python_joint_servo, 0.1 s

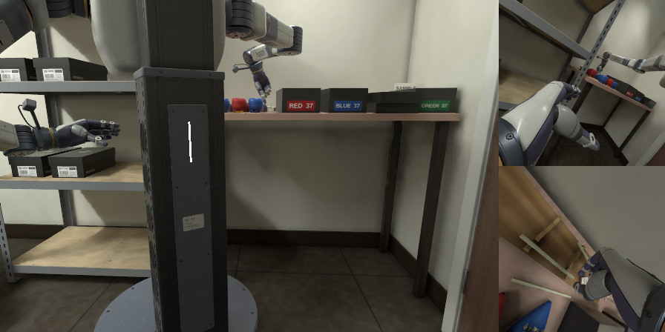R joints 85 67 -86 68 62 -83 31, 540 -619 876, -43 -11 -89, 75 -60 -29, 5, tips 15 32 124, 16 61 125, 6 43 74, -10 40 66, -22 39 59. L joints -37 37 -4 115 131 -57 -46, 237 123 764, -30 -93 -23, -87 36 -34, 96, tips 15 12 123, 21 -106 124, 4 -106 125, -13 -107 122, -28 -104 102. Torso joints 602. Base. Camera -727 171 854, 85 -47 -21, -49 -87 0
right.servo_j([1.492, 1.176, -1.506, 1.187, 1.079, -1.455, 0.546])
right.gripper.move(0.005)
right.move_thumb(0.015, 0.032, 0.124)
right.move_index(0.016, 0.061, 0.125)
right.move_middle(0.006, 0.043, 0.074)
right.move_ring(-0.010, 0.040, 0.066)
right.move_little(-0.022, 0.039, 0.059)
left.servo_j([-0.644, 0.653, -0.067, 2.014, 2.282, -0.991, -0.799])
left.gripper.move(0.096)
left.move_thumb(0.015, 0.012, 0.123)
left.move_index(0.021, -0.106, 0.124)
left.move_middle(0.004, -0.106, 0.125)
left.move_ring(-0.013, -0.107, 0.122)
left.move_little(-0.028, -0.104, 0.102)
torso.move(0.602)
base.move(0.000, 0.000, 0.000)

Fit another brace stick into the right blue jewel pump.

right.servo_j([1.446, 1.172, -1.510, 1.182, 1.077, -1.407, 0.562])
right.move_middle(0.006, 0.044, 0.074)
right.move_little(-0.021, 0.039, 0.059)
left.servo_j([-0.645, 0.653, -0.066, 2.014, 2.283, -0.991, -0.800])
